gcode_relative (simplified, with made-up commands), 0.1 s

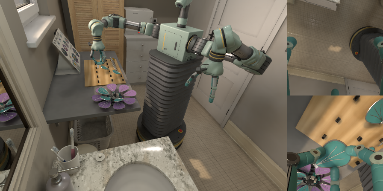R 547 -274 161, 1 11 -99, -98 19 1, 42, tips 0 -28 146, 27 14 146, -26 14 146. L 373 477 276, 0 0 -100, 40 -91 0, 142, tips 0 82 147, 71 -41 147, -71 -41 147. Base. Camera 1003 750 645, -55 -60 -58, -78 62 9

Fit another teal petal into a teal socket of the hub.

T1 G91 G1 X-1.0 Y28.0 Z-0.5 A0.2 B3.8 C-8.9 S27.7
